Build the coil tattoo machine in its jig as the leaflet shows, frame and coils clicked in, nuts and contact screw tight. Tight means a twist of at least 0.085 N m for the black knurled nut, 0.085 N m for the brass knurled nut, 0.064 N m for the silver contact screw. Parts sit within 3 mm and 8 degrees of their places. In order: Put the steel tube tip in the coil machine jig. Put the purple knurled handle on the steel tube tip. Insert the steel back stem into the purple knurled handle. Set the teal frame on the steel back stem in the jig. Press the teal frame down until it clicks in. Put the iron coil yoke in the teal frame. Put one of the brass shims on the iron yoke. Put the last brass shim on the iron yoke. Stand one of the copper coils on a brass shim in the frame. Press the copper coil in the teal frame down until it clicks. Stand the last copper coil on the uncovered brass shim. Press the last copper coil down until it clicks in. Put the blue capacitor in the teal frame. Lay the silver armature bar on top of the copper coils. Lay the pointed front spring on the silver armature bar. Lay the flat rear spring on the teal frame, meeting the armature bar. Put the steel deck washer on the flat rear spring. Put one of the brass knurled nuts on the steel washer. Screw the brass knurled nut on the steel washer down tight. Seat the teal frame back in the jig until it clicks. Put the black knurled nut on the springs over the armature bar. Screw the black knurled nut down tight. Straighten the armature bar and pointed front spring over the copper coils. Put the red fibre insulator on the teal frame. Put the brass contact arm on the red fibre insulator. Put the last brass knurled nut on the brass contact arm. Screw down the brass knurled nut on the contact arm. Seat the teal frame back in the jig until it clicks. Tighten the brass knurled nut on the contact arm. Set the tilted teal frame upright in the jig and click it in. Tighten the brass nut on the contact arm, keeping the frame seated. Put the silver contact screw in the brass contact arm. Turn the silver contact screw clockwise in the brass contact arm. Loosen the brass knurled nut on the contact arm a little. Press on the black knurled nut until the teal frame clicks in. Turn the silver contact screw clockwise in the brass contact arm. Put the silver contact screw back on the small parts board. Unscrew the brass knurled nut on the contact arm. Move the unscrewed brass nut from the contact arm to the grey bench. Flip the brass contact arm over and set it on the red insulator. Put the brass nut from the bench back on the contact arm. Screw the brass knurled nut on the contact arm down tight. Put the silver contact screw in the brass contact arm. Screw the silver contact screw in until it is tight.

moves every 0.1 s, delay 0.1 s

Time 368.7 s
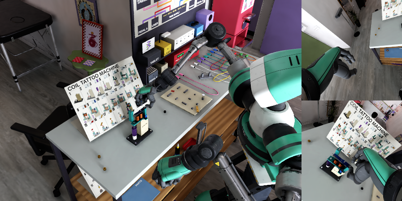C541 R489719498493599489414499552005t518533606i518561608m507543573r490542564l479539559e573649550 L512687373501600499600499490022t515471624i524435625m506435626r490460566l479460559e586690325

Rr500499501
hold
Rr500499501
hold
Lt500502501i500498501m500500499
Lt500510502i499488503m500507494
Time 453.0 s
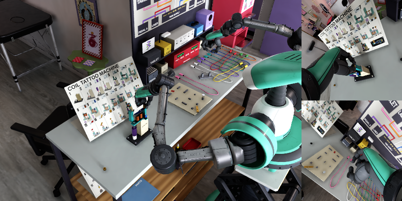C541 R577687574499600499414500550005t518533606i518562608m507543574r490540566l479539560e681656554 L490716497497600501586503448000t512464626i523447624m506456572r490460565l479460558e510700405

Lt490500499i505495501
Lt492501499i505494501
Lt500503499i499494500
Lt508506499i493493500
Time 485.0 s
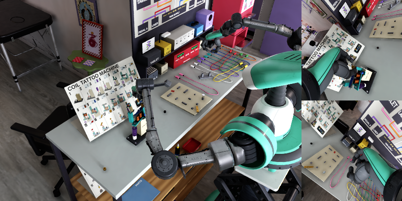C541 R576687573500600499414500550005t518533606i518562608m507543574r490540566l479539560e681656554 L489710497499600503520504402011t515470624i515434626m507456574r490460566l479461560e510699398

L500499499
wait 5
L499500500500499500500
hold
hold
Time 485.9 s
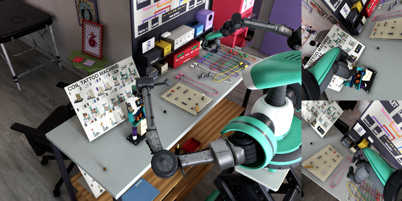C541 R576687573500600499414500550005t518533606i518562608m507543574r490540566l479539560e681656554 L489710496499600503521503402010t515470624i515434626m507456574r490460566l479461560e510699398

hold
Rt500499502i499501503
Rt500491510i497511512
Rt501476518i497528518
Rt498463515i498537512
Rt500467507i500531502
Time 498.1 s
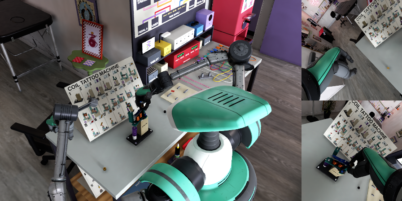C541 R488720497497600499416498554004t515534625i516560626m506545563r490543556l478541551e591646500 L420687422500600498562499421010t515470624i515434626m507456574r490460566l479461560e438689336

R500500500500501500500t502511497i501490497
R500499500
R500499500500501500500
R501499500500502500500
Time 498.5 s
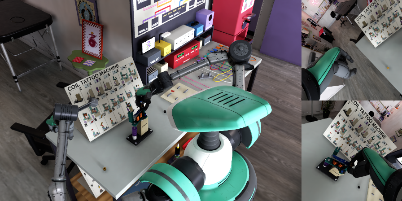C541 R488719497497600498416498555004t515534625i516560626m506545563r490543556l478541551e590646500 L420687422500600498562499421010t515470624i515434626m507456574r490460566l479461560e438689336

hold
hold
R500500499500501501500
hold
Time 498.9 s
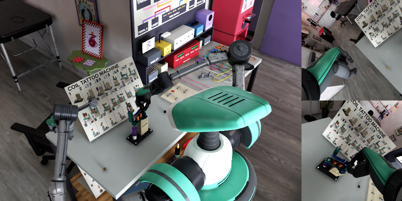C541 R488719497497600499417498556004t515534625i516560626m506545563r490543556l478541551e590646500 L420687422500600498562499421010t515470624i515434626m507456574r490460566l479461560e438689336

R501500500500501500500
hold
R501499500500501500500
hold
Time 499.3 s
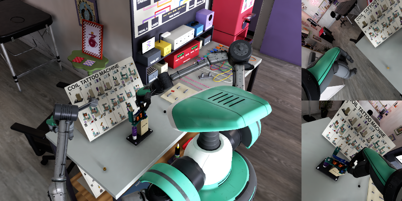C541 R488720497497600499418498557004t515534625i516560626m506545563r490543556l478541551e590645500 L420687422500600498562499421010t515470624i515434626m507456574r490460566l479461560e438689336

R500499499500501500500
R500500499500501500500
hold
R501500500500501500500
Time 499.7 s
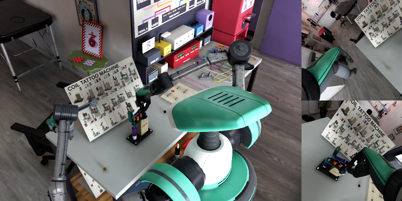C541 R488720497496600499419498559004t515534625i516560626m506545563r490543556l478541551e590645499 L420687422500600498562499421010t515470624i515434626m507456574r490460566l479461560e438689336

hold
R501499500500502500500
hold
hold
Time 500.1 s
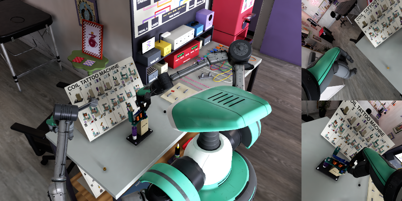C541 R488720497496600499420498560004t515534625i516560626m506545563r490543556l478541551e590645499 L420687422500600498562499421010t515470624i515434626m507456574r490460566l479461560e438689336

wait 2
R500500499500501500500
hold
R501499499500501501500
hold
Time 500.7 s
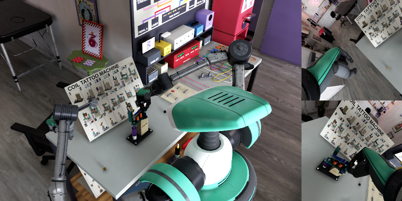C541 R488720497496600499421498561003t515534625i516560626m506545563r490543556l478541551e590645499 L420687422500600498562499421010t515470624i515434626m507456574r490460566l479461560e438689336

hold
R501500500500501500500
hold
R501499500500501500500
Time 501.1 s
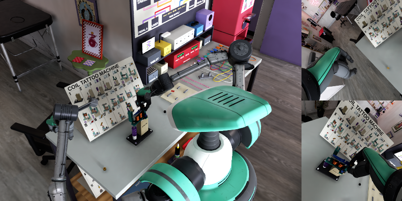C541 R489720497496600499422497562003t515534625i516560626m506545563r490543556l478541551e590645499 L420687422500600498562499421010t515470624i515434626m507456574r490460566l479461560e438689336

hold
R500499500500501501500
hold
R501500499499501500500
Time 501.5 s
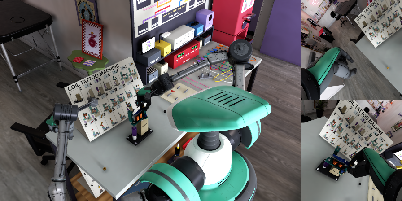C541 R489720497495600499422497563003t515534625i516561626m506545563r490543556l478541551e590645499 L420687422500600498562499421010t515470624i515434626m507456574r490460566l479461560e438689336

R501499499499502500500
hold
hold
hold
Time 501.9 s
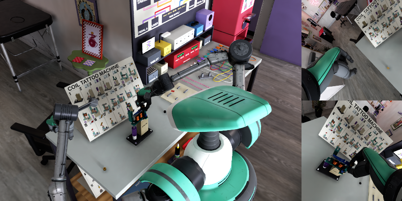C541 R489720497495600498423498564003t515534625i516561626m506545563r490543556l478541551e590645499 L420687422500600498562499421010t515470624i515434626m507456574r490460566l479461560e438689336

R501500500500501501500
hold
hold
R500499499500501500500
hold
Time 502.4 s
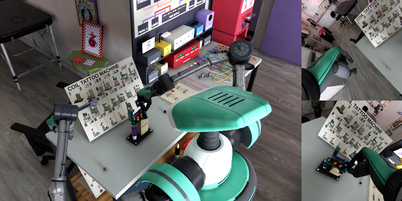C541 R489720497494600498424497565003t515534625i516561626m506545563r490543556l478541551e591645499 L420687422500600498562499421010t515470624i515434626m507456574r490460566l479461560e438689336

R501499499500501500500
R501499499500501500500
hold
R501499500501501501500
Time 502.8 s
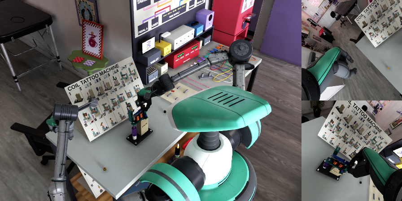C541 R489720496494600498425497566003t515534625i516561626m506545563r490543556l478541551e590644499 L420687422500600498562499421010t515470624i515434626m507456574r490460566l479461560e438689336

hold
R500500500500501500500
hold
hold
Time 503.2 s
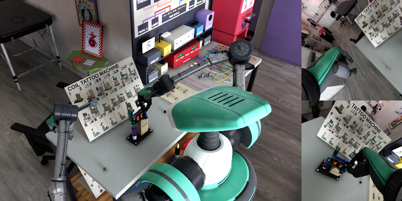C541 R489720496493600498426496567003t515534625i516561626m506545563r490543556l478541551e590644499 L420687422500600498562499421010t515470624i515434626m507456574r490460566l479461560e438689336

hold
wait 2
R500499499
hold
hold
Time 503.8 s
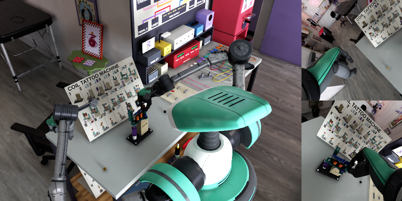C541 R489720496494600498426497567003t515534625i516561626m506545563r490543556l478541551e590644499 L420687422500600498562499421010t515470624i515434626m507456574r490460566l479461560e438689336

R500499499
hold
hold
R501499500500499501500
R501500500
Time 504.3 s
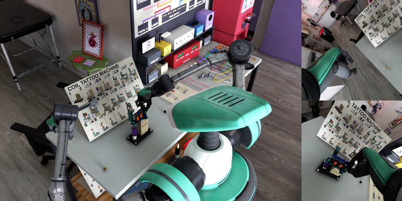C541 R489720496494600498426497567003t515534625i516561626m506545563r490543556l478541551e590644499 L420687422500600498562499421010t515470624i515434626m507456574r490460566l479461560e438689336

R501500500499500501500
hold
hold
hold
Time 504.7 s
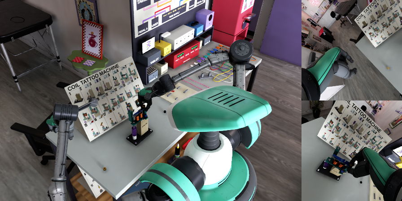C541 R490720496493600497426496567003t515534625i516561626m506545563r490543556l478541551e591645499 L420687423500600498562499421010t515470624i515434626m507456574r490460566l479461560e438689336

R500500500500500501500
hold
hold
hold
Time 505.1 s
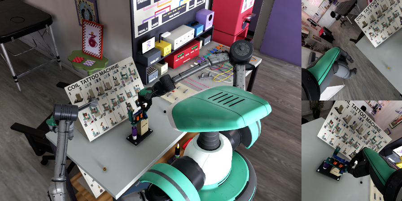C541 R490720496492600497426496567003t515534625i516561626m506545563r490543556l478541551e592645499 L420687423500600498562499421010t515470624i515434626m507456574r490460566l479461560e438689336

R500500500499500501500
Rt501510497
R501500500
hold
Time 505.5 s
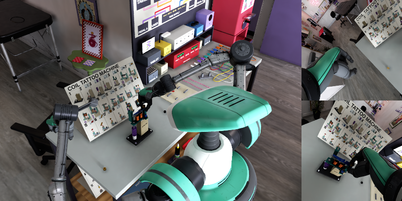C541 R490720497491600496426496567003t515534625i516561626m506545563r490543556l478541551e592646499 L420687422500600498562499421010t515470624i515434626m507456574r490460566l479461560e438689336

R500499500500500501500
R500499500
hold
hold
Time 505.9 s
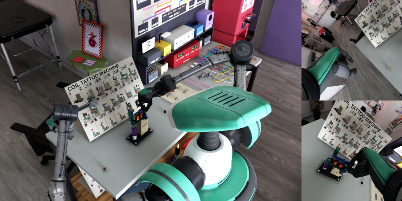C541 R490720497490599496426495567003t515534625i516561626m506545563r490543556l478541551e593646500 L420687422500600498562499421010t515470624i515434626m507456574r490460566l479461560e438689336

hold
hold
hold
R501500500
R501500500499499501500
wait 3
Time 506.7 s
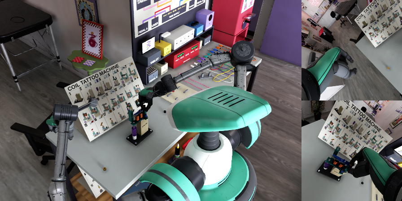C541 R490720497489599495425495566003t515534625i516561626m506545563r490543556l478541551e594647500 L420687422500600498562499421010t515470624i515434626m507456574r490460566l479461560e438689336

hold
R501500500500500501500
hold
R501500500499500501500
hold
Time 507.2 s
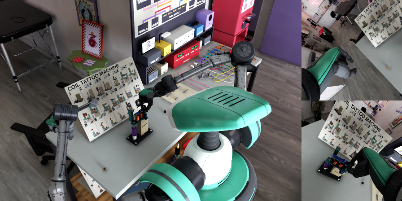C541 R490721497488599495425495566003t515534625i516561626m506545563r490543556l478541551e594647500 L420687422500600498562499421010t515470624i515434626m507456574r490460566l479461560e438689336

hold
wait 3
R501500500499500501500
hold
hold
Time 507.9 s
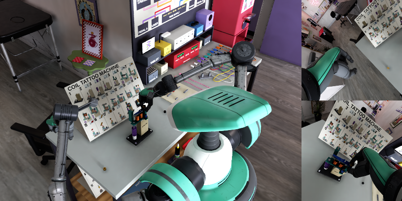C541 R490721497487599493425495566003t515534625i516561626m506545563r490543556l478541551e595648500 L420687422500600498562499421010t515470624i515434626m507456574r490460566l479461560e438689336

Rt500508497i501491497
Rt500503499i500497499
Rt500499500i500501500
Rt500499500i500501500
Rt500498500i500502500
Rt500498500i500502500
Rt500496500i500504500
Rt500496500i500502500m500500502r500499502l500499502
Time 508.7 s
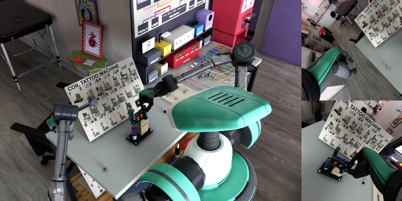C541 R490721497487599493425495566007t515532625i515563626m506545563r490543556l478541551e595648500 L420687422500600498562499421010t515470624i515434626m507456574r490460566l479461560e438689336

Rm500498504r500499504l500499503
Rt500499500m500499507
Rm500499504r500499506l501499505
Rm500498504
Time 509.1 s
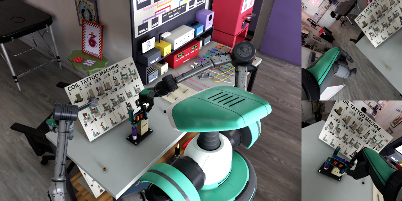C541 R490721497487599493425495566011t515528624i515566626m506544567r490541559l478540554e595648500 L420687422500600498562499421010t515470624i515434626m507456574r490460566l479461560e438689336

Rm500499504r500499505l501499504
Rr500500502l500500502
Rr500500502l500500502
Rm500501502
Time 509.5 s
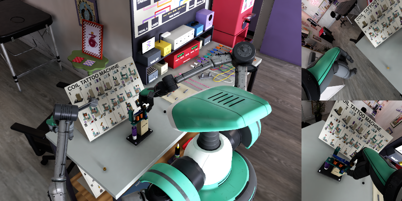C541 R490721497487599493425495566011t515528625i515566626m506542572r490540565l479539559e595648500 L420687422500600498562499421010t515470624i515434626m507456574r490460566l479461560e438689336

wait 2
R500495500
R500490500
R500484500
R500482499
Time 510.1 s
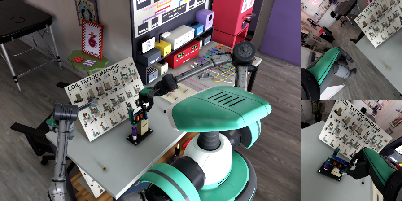C541 R490719497487599493425495566011t515528625i515566626m506543574r490540566l479539560e596648500 L420687422500600498562499421010t515470624i515434626m507456574r490460566l479461560e438689336

R497481498502500500500
R494483497504500501500e496494497
R490488495506500502500
R488493494508501502500
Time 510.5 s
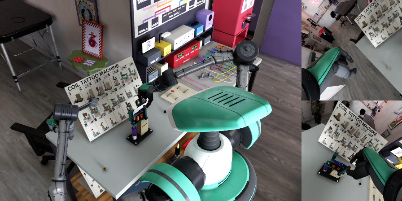C541 R489712496487599496425493566011t515528625i515566626m506543574r490540566l479539560e596645499 L420687422500600498562499421010t515470624i515434626m507456574r490460566l479461560e438689336

R487495492509501502500
R486495492509501502500e482492496
R488495493509500503500e484498500
R490498495508500503500e485501502
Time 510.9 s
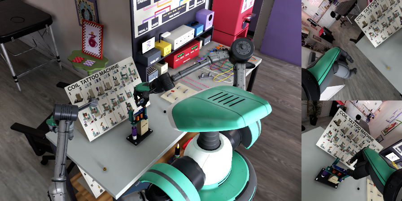C541 R484709494484598508426483566011t515528625i515566626m506543574r490540566l479539560e589641496 L420687422500600498562499421010t515470624i515434626m507456574r490460566l479461560e438689336

R493504496505500502500e488505505
R495511497e489512509
R497512499e493514510
R499509500e496513509
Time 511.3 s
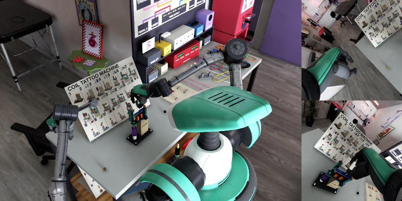C541 R480711492482597515427476564011t515528625i515566626m506543574r490540566l479539560e584643498 L420687422500600498562499421010t515470624i515434626m507456574r490460566l479461560e438689336

R501508500e498510507
R501506500e498509506
R500504500e499505503
Re499503501
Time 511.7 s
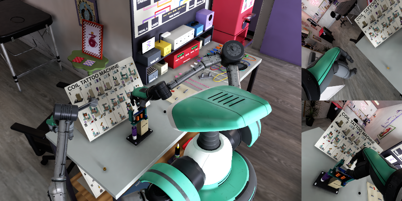C541 R480714493482597515427476564011t515528625i515566626m506543574r490540566l479539560e583648502 L420687422500600498562499421010t515470624i515434626m507456574r490460566l479461560e438688336

hold
hold
hold
hold
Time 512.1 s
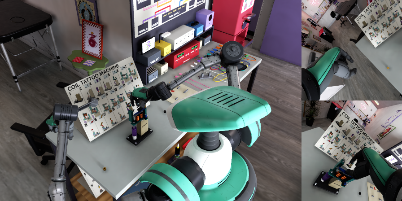C541 R480715493482597515427476564011t515528625i515566626m506543574r490540566l479539560e583648502 L420687422500600498562499421010t515470624i515434626m507456574r490460566l479461560e438689336

R501501500
R500503500
R500503499
R500503499
hold
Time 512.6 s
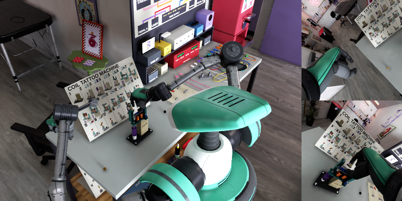C541 R480716492482597515427476564011t515528624i515566626m506543574r490540566l479539560e582648502 L420687422500600498562499421010t515470624i515434626m507456574r490460566l479461560e438689336

R500502500i500499500
hold
hold
R500503501
Rt501499500
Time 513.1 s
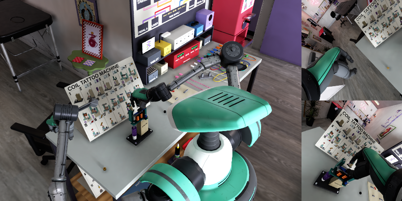C541 R480716492482597515427476564010t515529624i516565626m506543574r490540566l479539560e582648502 L420687422500600498562499421010t515470624i515434626m507456574r490460566l479461560e438689336

R500502500
hold
Rt501498501
hold
Rt501498501
Rt501497501
hold
R500503501
R500505501t502497501
hold
Rt502496501
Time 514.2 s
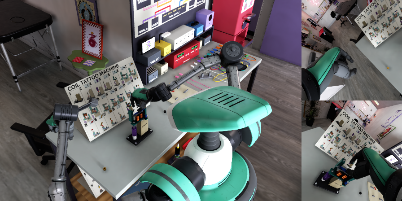C541 R480716492481597515427476564009t515530624i516565626m506543574r490540566l479539560e582649502 L420687422500600498562499421010t515470624i515434626m507456574r490460566l479461560e438689336

hold
R499506501
hold
Rt501495501
hold
Rt502494501
hold
Rt502494501
Rt502494501
hold
Rt502493501
hold
R500507500
R500508500t502493502
hold
